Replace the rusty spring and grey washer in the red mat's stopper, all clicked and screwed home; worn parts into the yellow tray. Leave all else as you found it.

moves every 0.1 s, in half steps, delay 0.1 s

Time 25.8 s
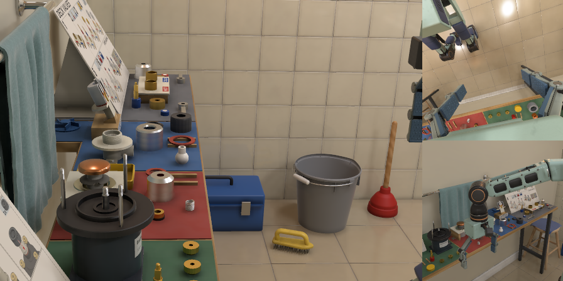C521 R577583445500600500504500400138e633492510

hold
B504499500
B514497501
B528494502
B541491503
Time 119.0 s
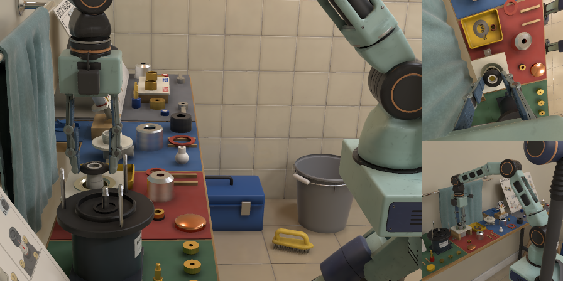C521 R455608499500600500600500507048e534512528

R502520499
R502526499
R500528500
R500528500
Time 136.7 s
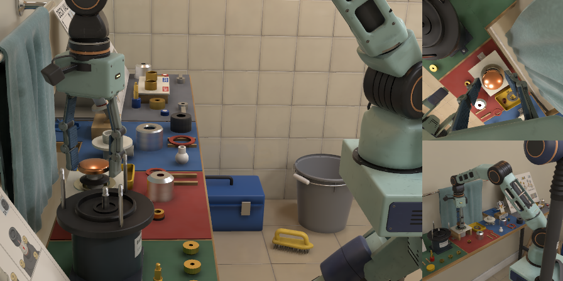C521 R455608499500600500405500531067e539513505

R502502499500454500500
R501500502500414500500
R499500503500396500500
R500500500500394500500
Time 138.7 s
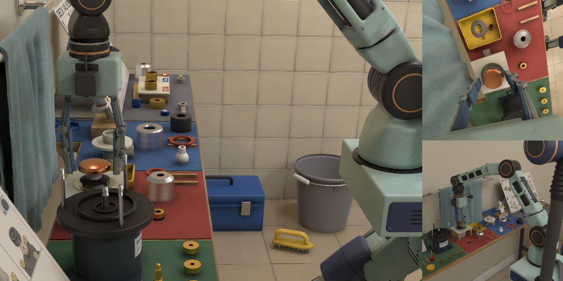C521 R455608499500600500598500522067e533512528

R500502500500394500500
R500500500500402500500
R500498500500438500500
R500500500500478500500
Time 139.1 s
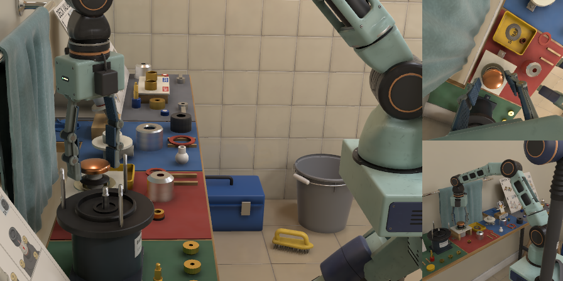C521 R455608499500600500556500583067e532513532

hold
R500500500500500500474
hold
hold
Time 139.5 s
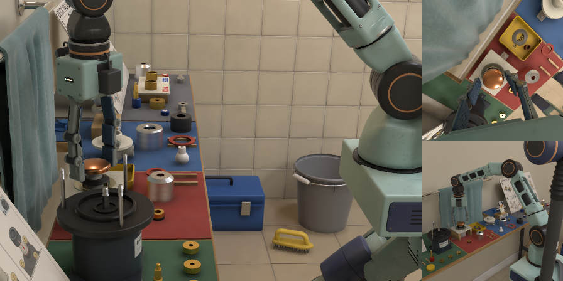C521 R455608499500600500554500584064e532513532

hold
hold
hold
R499500498500508500500
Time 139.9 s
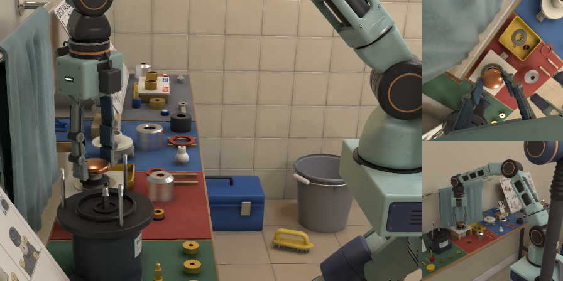C521 R455608499500600500554500584053e532513532

R499500498500546500500
R499500498500586500500
R499500498500604500500
R499500498500606500500
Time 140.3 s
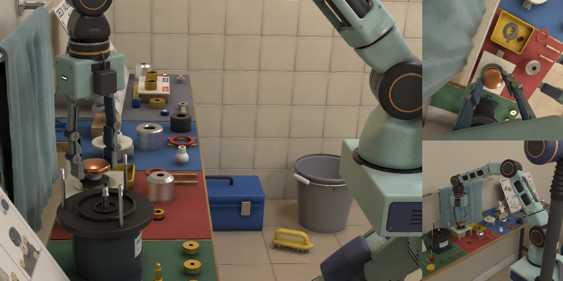C521 R455608499500600500585500553053e533512529

R499500498500606500500
R499500498500608500500
R499500498500608500500
R499500498500606500500
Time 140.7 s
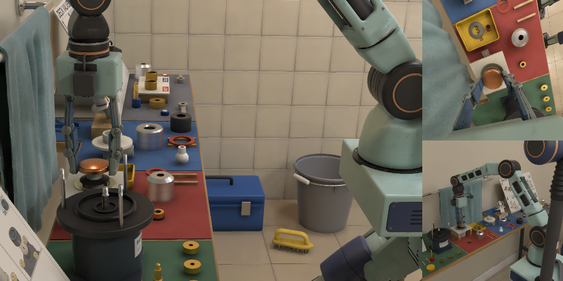C521 R455609499500600500597500475053e534511524

R499500498500604500500
R499500498500608500500
R499500498500606500500
R499500498500606500500
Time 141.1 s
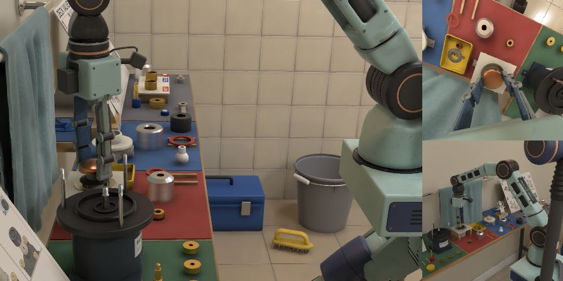C521 R455609499500600500549500413053e536511519

R499500498500608500500
R499498498500608500500
R499498498501606502500
R499498498501608502500
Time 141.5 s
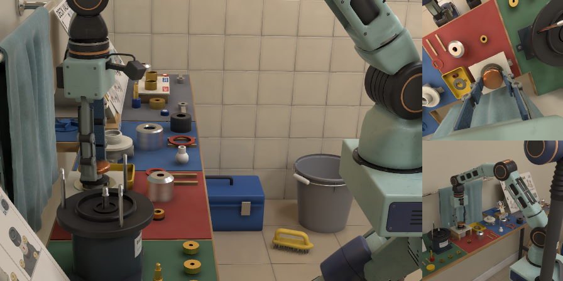C521 R455609499500600500471500404053e537511514

R499498498500606500500
R499498498500606500500
R499498498500606500500
R499498498500608500500
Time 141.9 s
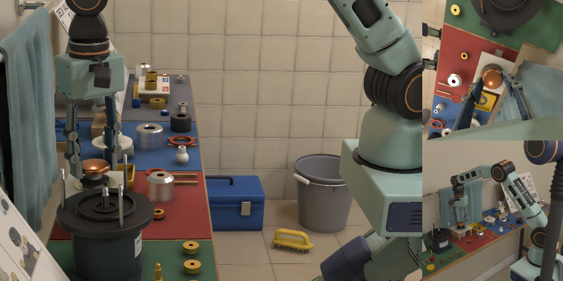C521 R455609499500600500407500464053e538512510

R499498498500608500500
R499498498500600500500
R499498498500560500500
R499498498500522500500
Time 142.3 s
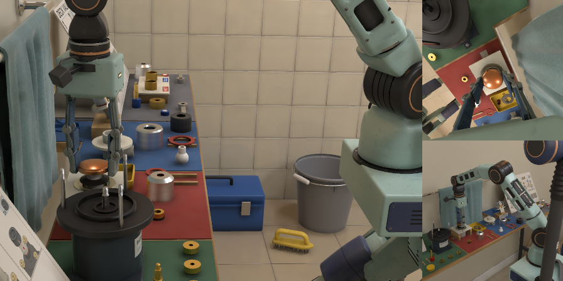C521 R455609499500600500404500527053e539512505

hold
hold
R499498498500500500514
hold
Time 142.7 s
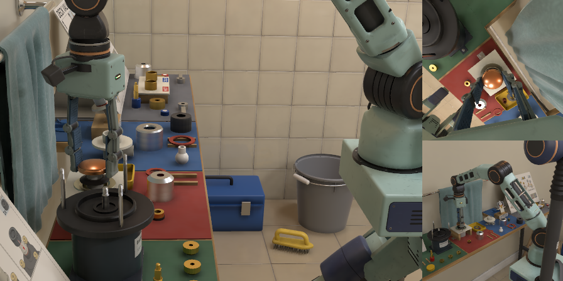C521 R455609499500600500405500532055e539512505

hold
hold
hold
hold
R500500500500474500500
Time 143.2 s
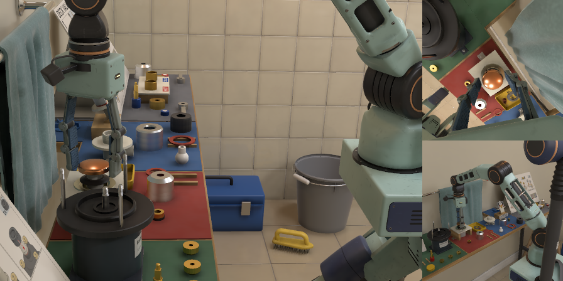C521 R455609499500600500405500531067e539512505

R500500500500430500500
R498500501500402500500
R500500500500392500500
R500500500500390500500
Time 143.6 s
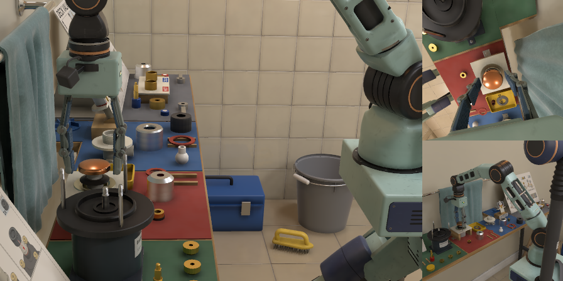C521 R455609499500600500403500478067e538512509

R501500502500390500500
R500500500500390500500
R500500500499392498500
R500500500499418498500
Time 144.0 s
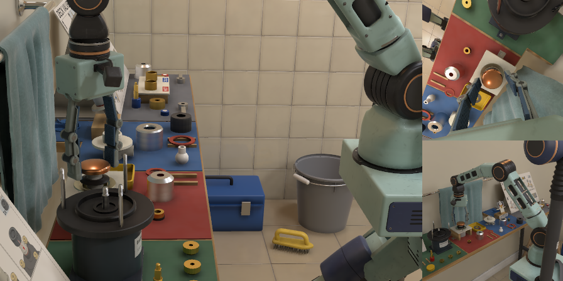C521 R455609499500600500452500413067e537511515

R500500500500462500500
hold
hold
R500500500500500500473
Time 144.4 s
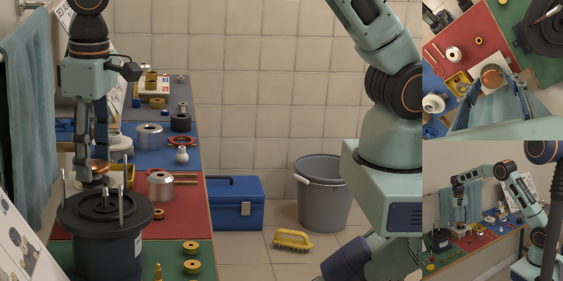C521 R455608498500600500477500403067e537511516

hold
hold
hold
hold
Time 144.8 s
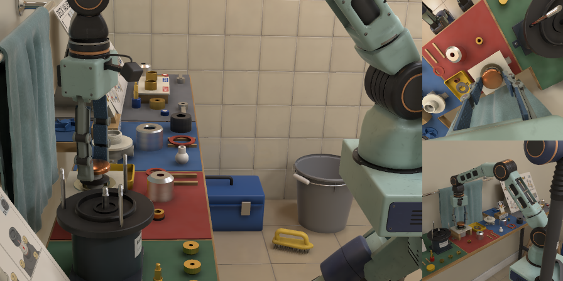C521 R455608499500600500477500403053e537511516

hold
R499500498500526500500
R499500498500570500500
R499500498498602501500
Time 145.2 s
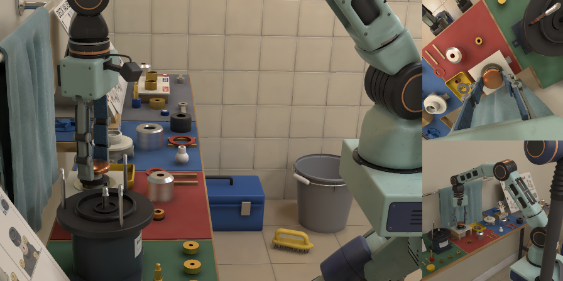C521 R454608499500600501466500406053e537511514

R501500497498612501500
R501500497498614501500
R500500496498620501500
R500498496500618500500
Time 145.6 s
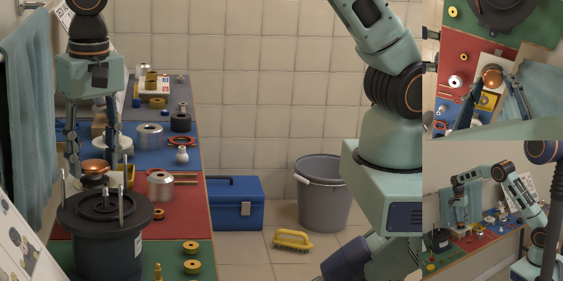C521 R455609499500600500405500469052e538512510

R498498496500618500500
R498500501499592503500
R498500501499542503500
hold
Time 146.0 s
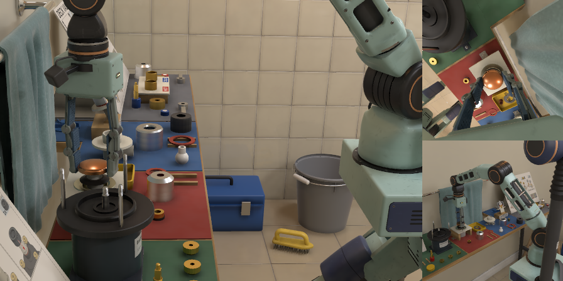C521 R455609499500600500404500527053e539512506

R499500498
R499500498501506502500
hold
hold
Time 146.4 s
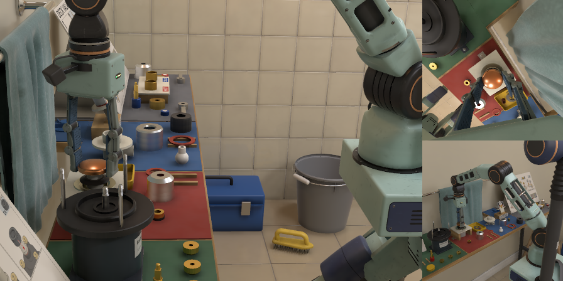C521 R455609499500600500404500528052e539512506

R497500499500506500514
hold
hold
hold
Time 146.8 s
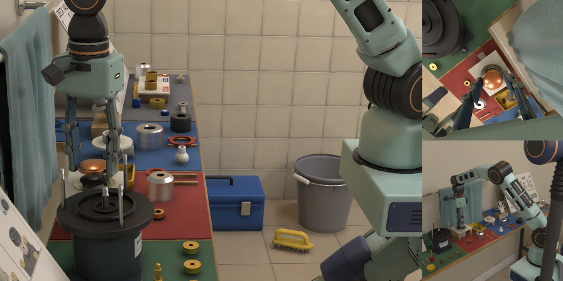C521 R455609499500600500405500530066e539513505

hold
hold
R500490500
R500474500
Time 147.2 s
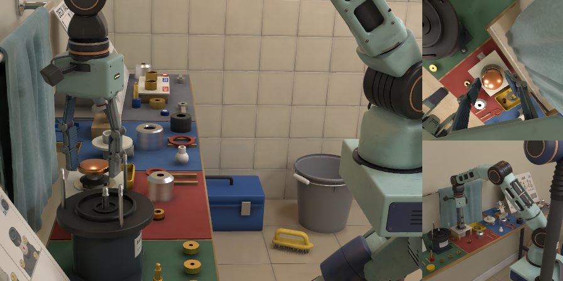C521 R455608499500600500405500531067e539512505

R500458500500496500500
R503448501500490500500
R502442499500474500500
R500438500500456500500
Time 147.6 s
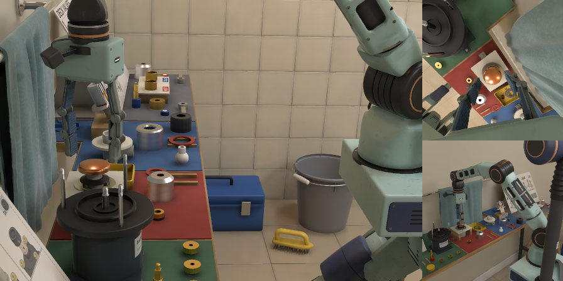C521 R455599499500600500403500525067e541510507

R504440500500444500500
R515444500500440500500
R531450502500440500500
R545462503499440498500
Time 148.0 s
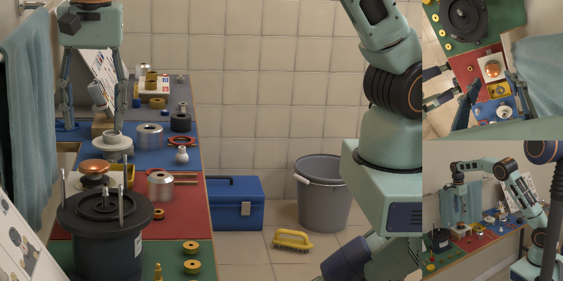C521 R457586499499600500401499483067e546506512

R547478504499448498500
R540490503502458499500
R527496502502474499500
R513498501499488498500
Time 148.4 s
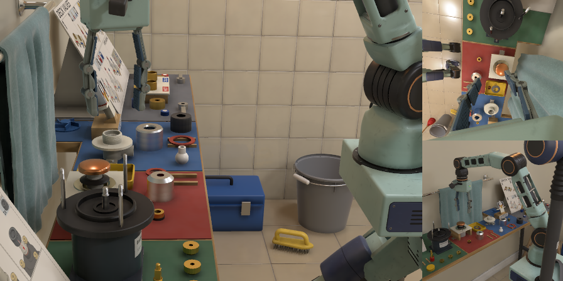C521 R466581499499600500414499449067e553501515

R503500501499498498500
hold
hold
hold
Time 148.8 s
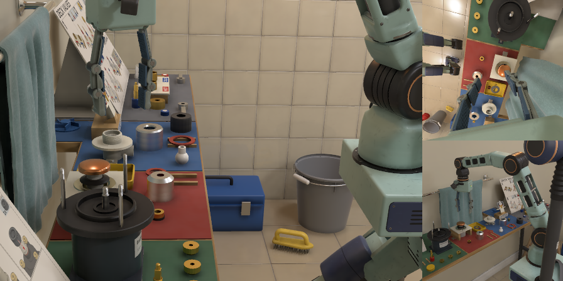C521 R467581500500600500415500447067e553501515

hold
hold
hold
hold
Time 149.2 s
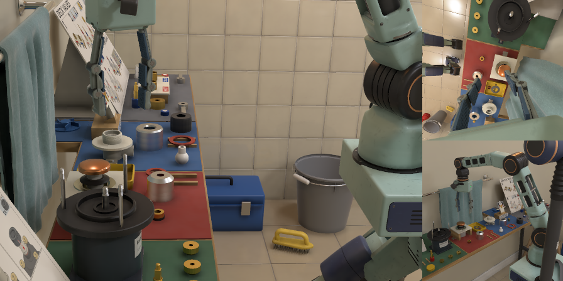C521 R467581500500600500415500447067e553501515

hold
hold
hold
hold
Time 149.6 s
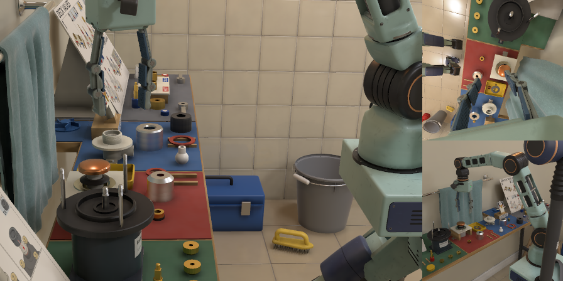C521 R467581500500600500415500447067e553501515

done
